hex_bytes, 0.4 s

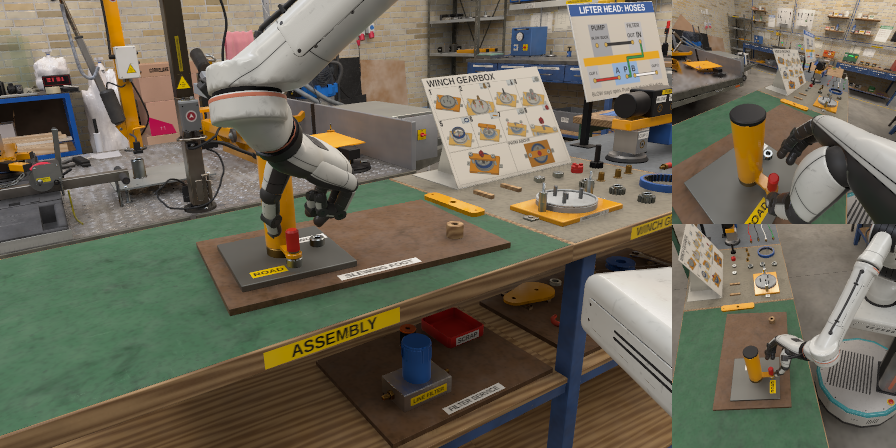R -79 277 799, -25 90 35, 77 -4 64, 60, tips 21 27 176, 34 108 178, 9 107 177, -14 57 91, -31 57 81. Camera 386, -2 34 94, 100 5 0

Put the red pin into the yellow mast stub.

62299F4848008008007D980080080080080080080080E8008007FD81D8097FE810
